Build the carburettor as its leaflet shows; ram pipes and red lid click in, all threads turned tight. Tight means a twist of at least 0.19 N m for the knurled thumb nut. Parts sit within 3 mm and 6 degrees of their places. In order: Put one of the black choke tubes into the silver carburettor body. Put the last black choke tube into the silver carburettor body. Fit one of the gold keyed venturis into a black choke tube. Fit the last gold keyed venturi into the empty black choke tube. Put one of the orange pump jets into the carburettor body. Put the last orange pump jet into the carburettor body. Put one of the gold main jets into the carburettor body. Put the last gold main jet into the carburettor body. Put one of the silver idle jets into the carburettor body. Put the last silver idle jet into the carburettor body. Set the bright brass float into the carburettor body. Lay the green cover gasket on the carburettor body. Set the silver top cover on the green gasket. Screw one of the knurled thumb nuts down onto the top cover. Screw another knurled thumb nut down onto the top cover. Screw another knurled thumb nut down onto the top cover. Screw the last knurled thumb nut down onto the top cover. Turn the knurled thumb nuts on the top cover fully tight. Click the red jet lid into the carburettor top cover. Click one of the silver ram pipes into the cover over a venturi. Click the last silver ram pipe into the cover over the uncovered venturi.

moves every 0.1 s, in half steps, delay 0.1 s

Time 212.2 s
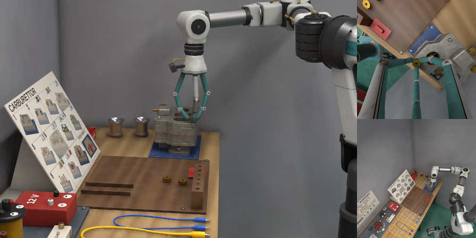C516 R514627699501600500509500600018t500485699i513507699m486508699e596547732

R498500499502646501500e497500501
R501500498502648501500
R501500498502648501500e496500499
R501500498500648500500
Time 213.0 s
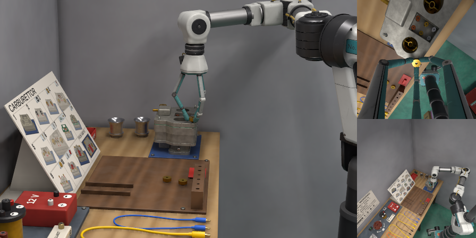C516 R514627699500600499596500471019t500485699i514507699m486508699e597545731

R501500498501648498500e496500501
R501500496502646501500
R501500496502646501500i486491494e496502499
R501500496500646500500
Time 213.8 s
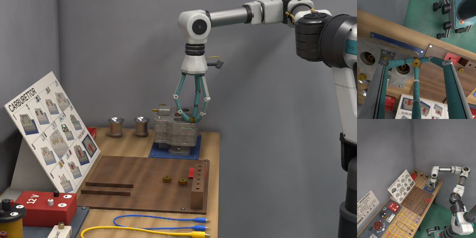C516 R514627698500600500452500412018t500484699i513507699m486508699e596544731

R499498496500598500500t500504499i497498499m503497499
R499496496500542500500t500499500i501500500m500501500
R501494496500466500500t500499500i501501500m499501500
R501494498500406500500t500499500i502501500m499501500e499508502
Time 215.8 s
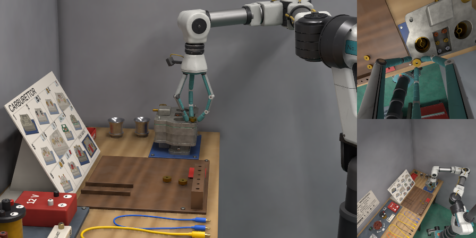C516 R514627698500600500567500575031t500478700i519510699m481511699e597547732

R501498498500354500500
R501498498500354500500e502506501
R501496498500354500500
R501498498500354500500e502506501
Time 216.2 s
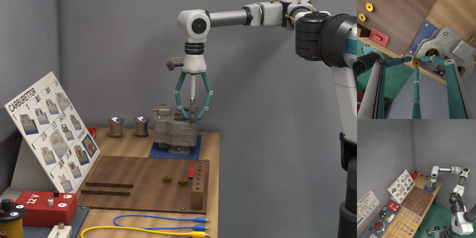C516 R514627698500600500484500599031t500478700i519510699m481511699e597547731

R501496498500354500500
R501498498500354500500t500503500i498499500m502499500e499510502
R501500498500354500500t500505500i496498500m504498500
R501502498500362500500t500505500e497508501
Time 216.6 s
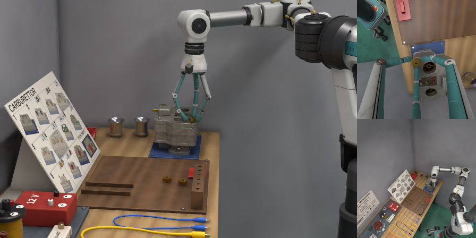C516 R514627698500600500413500550028t500480700i518510699m482510699e597548732

R501504498500402500500t500505500i496498501m503498501
R501500498t500501500i496498501m503498501
R501498498502484501500i496498500m504498500
Rt500504499i497498499
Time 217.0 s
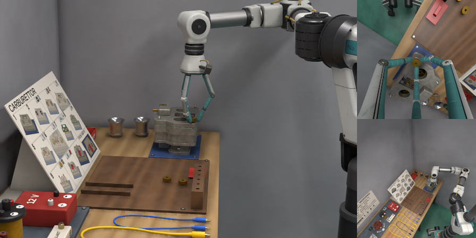C516 R514627698500600500400500498021t500482700i514508700m485508700e597548732

Rt500510497i491495496m508496496
R501498498500508500500t500514495i486491493m514492494
R501498498500550500500t500515495i484490493m516491493e497504501
R500498500500596500500
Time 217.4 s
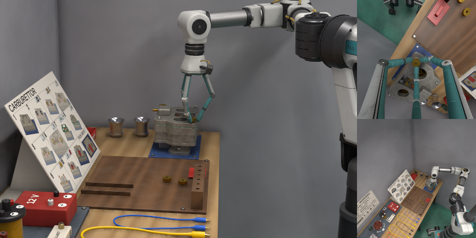C516 R514627698500600500400500500019t500484699i513507699m486508699e597548732

R500498500500632500500t500513496i483492494m515490494e498502499
R501498498500644500500i483493494m514489494
R499496497500646500500e502500501
R501496498499646502500e500500500
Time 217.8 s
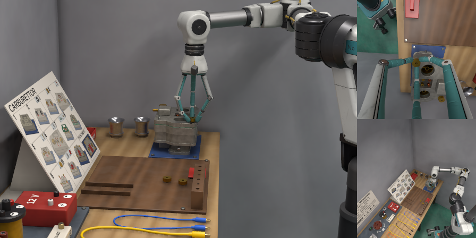C516 R514627698500600500428500570018t500484699i514507699m487508699e596547731

R501498498499646502500
R501498498500646500500t500509497i488496496m510492496e496502501
R501498498500646500500
R499498497500646500500e496502501
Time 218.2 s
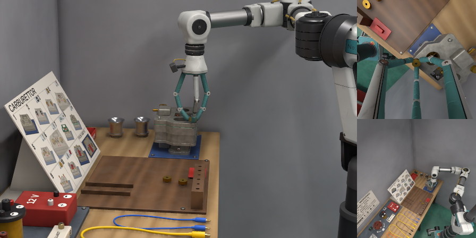C516 R514627699500600500508500600019t500484699i513507699m486508699e596547732

R501496498500648500500m511491496
R501498496500648500500e500498500
R501498496500646500500e498500499
R501498496500646500500
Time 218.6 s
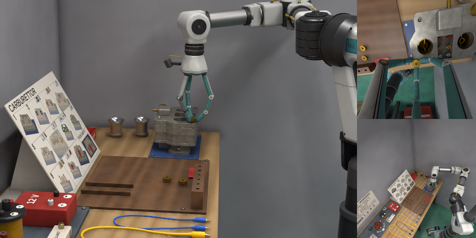C516 R514628699500600500583500556019t500485699i513508699m485509699e597546731

R501496496500646500500t500509498i487492495m513490495e500498500
R501498496500646500500t500511497i485491494m515489494e500500500
R499498496500646500500t500512496i484491493m516488493
R499496496500646500500e496500501
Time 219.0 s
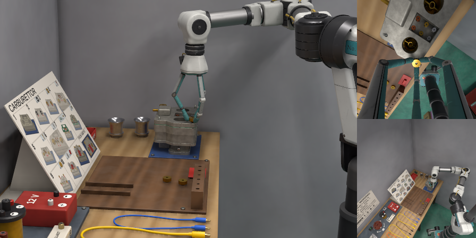C516 R514627699500600500596500471018t500485699i513507699m486509699e597546731

R499496497500648500500i483492493
R499498497500648500500i482492494e496500501
R499498497500646500500
R499498497500646500500e494504500
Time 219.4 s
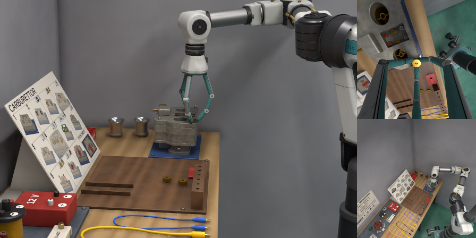C516 R514628699500600500538500407018t500485699i514508699m486509699e597545731

R499496497500646500500
R499496497500648500500e494502500
R499498497500646500500
R497498497500638500500t500509497i486494495m511491495e494500500
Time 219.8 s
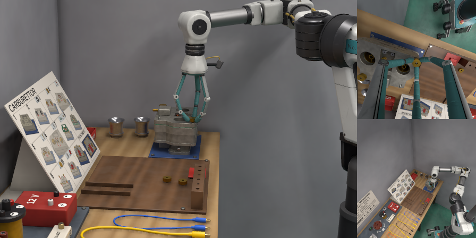C516 R514627699500600500452500412018t500485699i514508699m486509699e597544731

R499496497500598500500t500503499i495498499m504497499
R498494499500542500500t500499500i501500500m500501500
R498492499500466500500i501501500m499501500
R501492498502406501500t500499500i501501500m498501500e502504501
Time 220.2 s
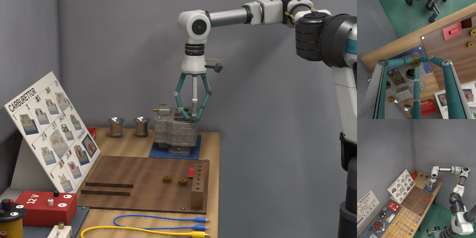C516 R514627698500600500415500447021t500482699i515508700m486509699e596544731

R501492498502370501500t500499500i501501500m497501500e502506501
R501496498500358500500t500498500i503502500m497502500e497512501
R501498498500354500500
R501500496500354500500e496510501
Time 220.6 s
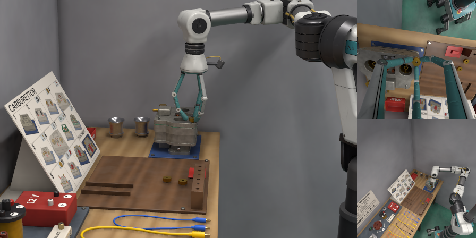C516 R514626699500600500475500403027t500480699i518510700m483511699e597545731

R501498496502354501500t500499500m499500500
R501498496502354501500t500499500e500506500
R501496498500352500500e498504499
R501498498500352500500t500499500
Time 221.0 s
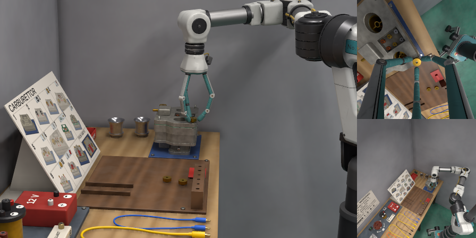C516 R514627698500600500559500420030t500479699i519511700m482511699e597546731

R501498498500354500500e496510501
R501498498502354501500
R501498498500354500500m499500500e499510502
R501498498500354500500
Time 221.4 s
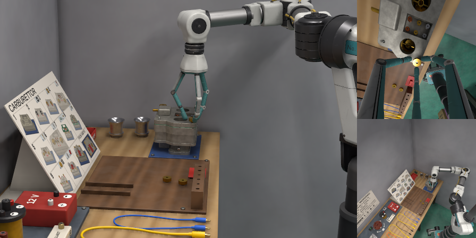C516 R514627699500600500600500496030t500478699i519511700m482511699e596546732

R501498498500354500500e502506501
R501498498500354500500e497506501
R501498496500354500500
R501498496500354500500e497506501
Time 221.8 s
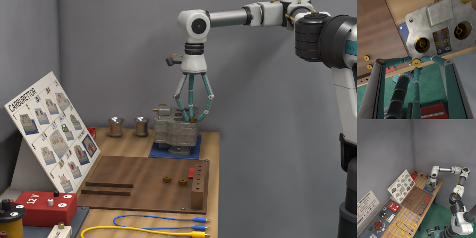C516 R514627699500600500567500575031t500478699i519511700m481511699e596547732

R501500496500352500500
R501498498500352500500e502508501
R501496498500354500500
R503498499500354500500e502508501
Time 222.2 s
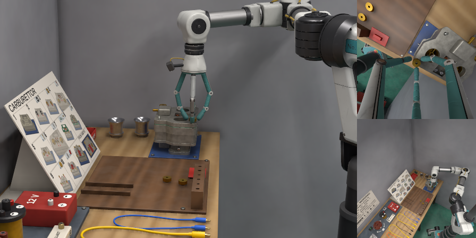C516 R514627698500600500483500599031t500478699i519511700m481511699e596547732

R501498498500354500500
R501498498500354500500t500503500i496498499m502499500e497508501
R501500498500354500500t500505500i494497499m504498500
R501502498500362500500t500505500e497508501
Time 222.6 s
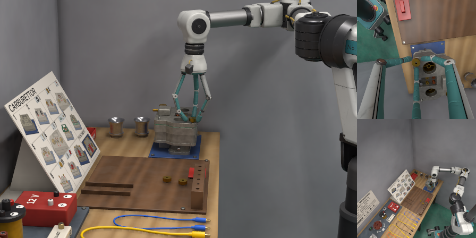C516 R514627699500600500413500550027t500480699i517510700m482511699e596548732

R501502498500402500500t500505500i496498500m504497500
R501500498t500500499i501500500m504497500
R500500500502484501500i501500500m501500500
Rt500506498i494496498m505497498
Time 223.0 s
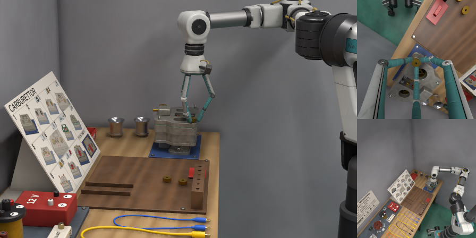C516 R514627698500600500400500498022t500481700i514509700m485508700e596548732

Rt500511497i487493496m510495496
R501498496500508500500i488493496m508495497
R501498498500550500500t500511497i487493495m510494496e500504500
R501498498500598500500t500512497i486492495m511493496
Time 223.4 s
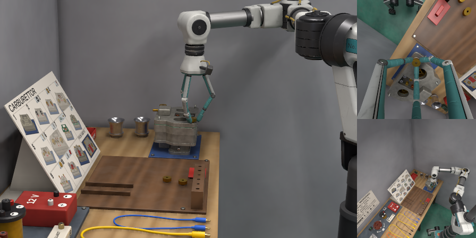C516 R514628698500600500400500500019t500483699i513508699m486508699e596548732

R501498498500632500500t500509498i488494496m509494497e502500501
R501496498500642500500
R501498498499646502500e498502499
R500498500499646502500
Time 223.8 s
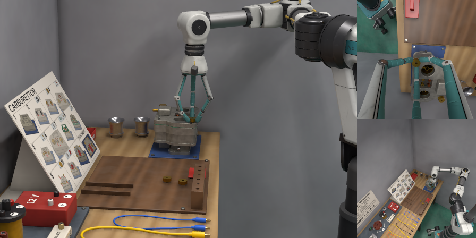C516 R514628699500600500428500569019t500483699i514507699m487509699e596547732

R501498498499646502500t500510497i487494495m510493496e498504499
R501498498500646500500
R501498498500648500500e500504500
R501498498500648500500t500508498i488495496m509492496
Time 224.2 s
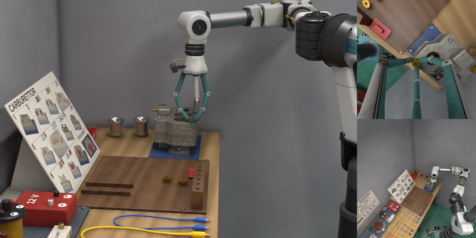C516 R514628699500600500508500600019t500484699i513508699m486509699e597547732

R501498498500646500500e500502500
R501498498500646500500
R501498498500646500500e496504501
R501498498500648500500
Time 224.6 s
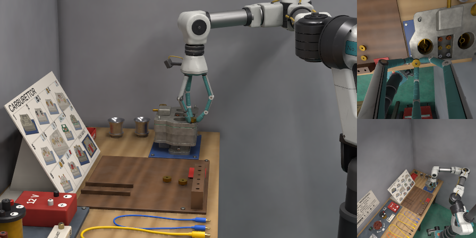C516 R514628699500600500583500556019t500484699i513508699m486508699e597547731

R501498496500648500500e497502501
R501498496500646500500
R499498496500646500500e500498500
R499498497500646500500e500498500
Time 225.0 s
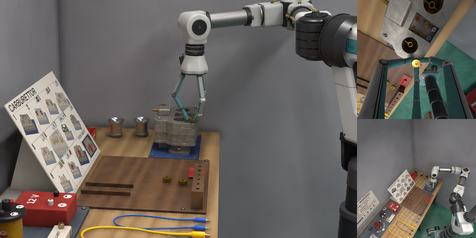C516 R514628699500600500596500471019t500484699i513509699m486509699e597546731

R499498497500646500500t500509497i487492495m512491495e496506501
R499496497500646500500t500510497i485491494m514490495
R499498497500648500500t500511497i484490494m515489494e496498501
R499498497500648500500i483491493
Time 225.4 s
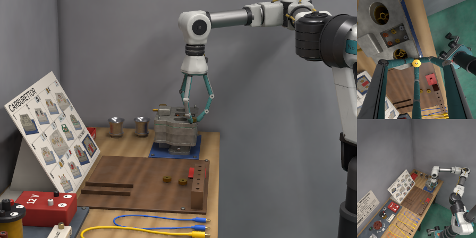C516 R514628699500600500538500408019t500484699i513508699m487509699e597546731

R499498497500648500500e498500499
R499498497500646500500i483493493
R499498497500646500500e496502501
R499496497500638500500t500509498i487495496m510492496
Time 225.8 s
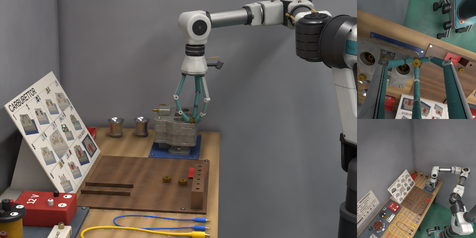C516 R514628698500600500452500412018t500484699i513508699m487509699e597545731

R498496499500598500500t500503499i496498499m504497499
R498496499500542500500t500500499i501500500m500501500
R499494497500466500500t500499500i501500500m499501500e497508501
R501492498500406500500t500499500i501501500m498501500
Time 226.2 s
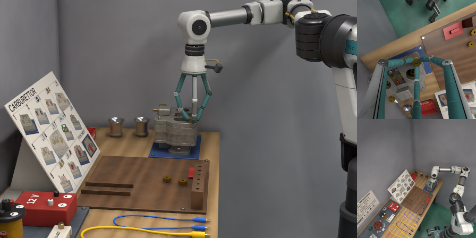C516 R514628699500600500415500447022t500482699i516508700m487510699e596544731

R501492498500370500500t500498500i501501500m497501500e504508501
R501494498500358500500t500497500i502502500m497501500e502506501
R501498498500354500500
R501498498500354500500t500499500e497508501
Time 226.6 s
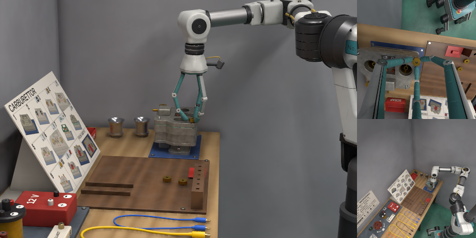C516 R514627699500600500475500403027t500479700i517510700m483511699e597545731

R503498499502354501500i501501500m499500500
R501498496502354501500m499500500e497512501
R501498496500352500500m499500500
R501498496500352500500t500499500m499500500e500508500
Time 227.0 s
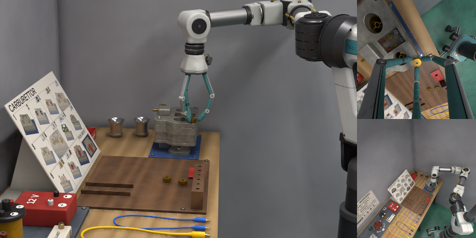C516 R514627699500600500559500419029t500479700i518511700m482511699e597546732

R501498498500354500500
R501498498500354500500e497508501
R501496498500354500500
R501498498500354500500e499508502
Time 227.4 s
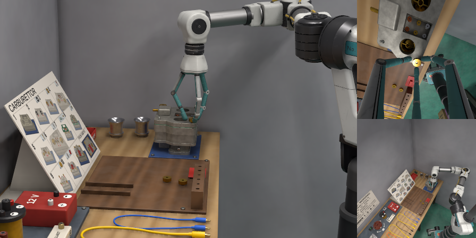C516 R514627699500600500600500495030t500478700i519511700m482511699e596547732

R503500499502354501500
R501498496500354500500e502506501
R501498496500352500500e502504501
R501498498500352500500e502506501
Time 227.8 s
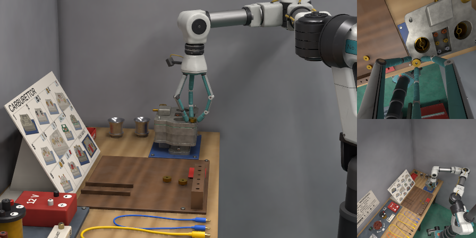C516 R514627699500600500567500575030t500478700i519511700m482511699e597547731

R501498498500354500500e497506501
R501498498500354500500
R501498498500354500500e497508501
R501498498500354500500
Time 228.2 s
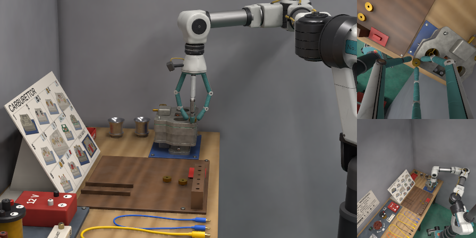C516 R514627699500600500484500599030t500478700i519511700m482511699e597548732

R501498498500354500500e502506501
R501498498500354500500t500503500i497498500m502498500e500502500
R501500498500354500500t500505500i495497500m504497500e500506500
R501502498500362500500t500505500i495497500
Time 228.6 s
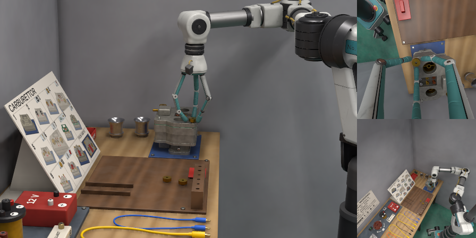C516 R514627699500600500413500550027t500480700i517510700m482510699e597548732

R501502498500402500500t500505500i495497500m504498500
Rt500500499i499499500m504498500
R501498498500484500500t500502499i498499499m501500500
Rt500507498i492495497m506497498
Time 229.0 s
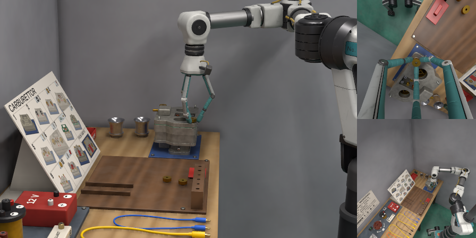C516 R514628699500600500400500498022t500481700i515509700m486508700e597548731

Rt500511497i487491495m511495496
R501498496502508501500t500512497i485490494m513494495e497508501
R501498498502550501500t500512496i484490493m514493494e497508501
R501498498500598500500
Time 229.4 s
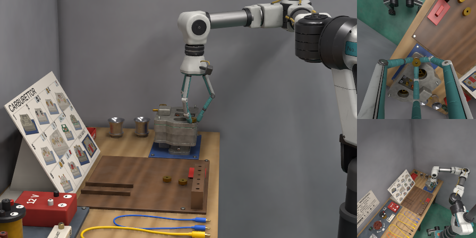C516 R514628699500600500400500500019t500483699i514508700m487507699e597549732

R501498498500632500500e496500501
R499498496500644500500
R499498496500646500500e496502501
R499498496500646500500
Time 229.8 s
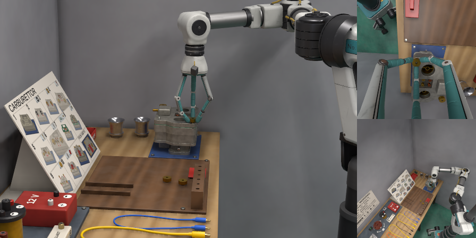C516 R514628699500600500428500570018t500483699i513508699m487507699e596548732

R499498497500646500500t500513496i483488493m517492494e502502501
R499498497500646500500t500514496i481486492m519491493e502500501
R499496497499646502500t500516495i479485491m521490492e503504499
R499496497500648500500e502500501
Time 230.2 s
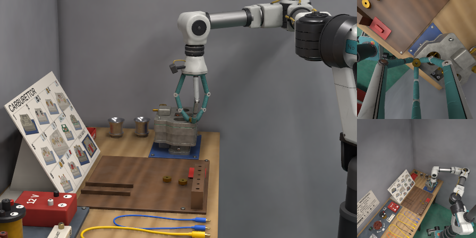C516 R514628699500600500509500600018t500484699i513508699m486507699e597548732

R499498497500648500500e496502501
R499498497500648500500
R499498497502646501500e497500501
R498498499502646501500
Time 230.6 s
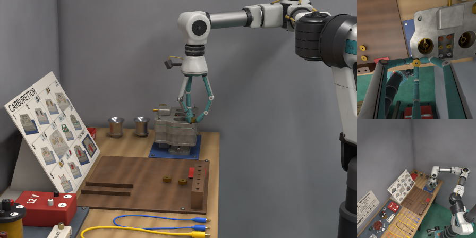C516 R514628698500600499583500556018t500484699i513508700m487507699e597547732

R498498499500646500500e500500500
R498498499500648500500t500513496i481486492m519491493e496500501
R500498500500648500500t500514495i479485490m521490491
R500498500500648500500e500498500
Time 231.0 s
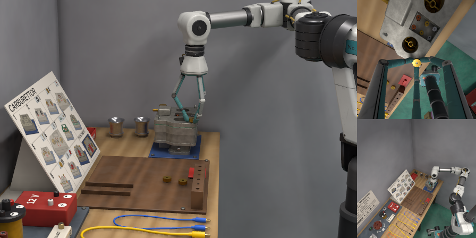C516 R514628698500600500596500471018t500485699i514508700m487508699e596547732

R500498500500646500500i478485490e500502500
R501496498500646500500
R501496498500646500500e496500501
R501498498500648500500t500512496i479487491m518490493
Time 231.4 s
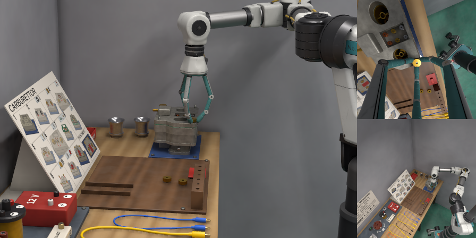C516 R514628699500600500537500407018t500485699i514508700m488508699e596546732

R501498498500648500500t500511497i481489492m515491494e500500500
R501498498500648500500
R501498498500646500500i479489492m516491494e502500501
R501496498500638500500t500510497i483490493m513493495e497502501
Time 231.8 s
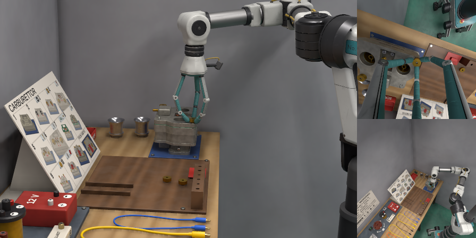C516 R514628699500600500451500413018t500484699i514508700m488508699e596546731

R501496498500598500500t500504499i494497498m505498499
R501496496500542500500t500500499i501500500m500501500
R501494496500466500500t500499500i501501500m499501500
R501492496500406500500t500499500i501501500m498501500e500504500
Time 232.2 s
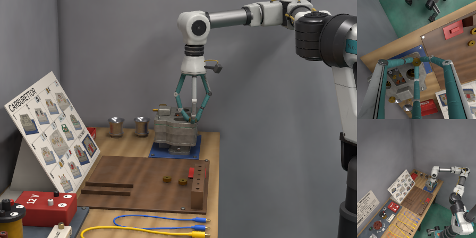C516 R514628699500600500415500448021t500482699i516508700m487508699e596546731

R501492496500370500500t500498500i502501500m498501500e502506501
R501494498500358500500t500497500i503501500m498502500e502508501
R501496498500356500500t500498500i502501500
R501498498500356500500t500499500i502501500m498501500e497508501
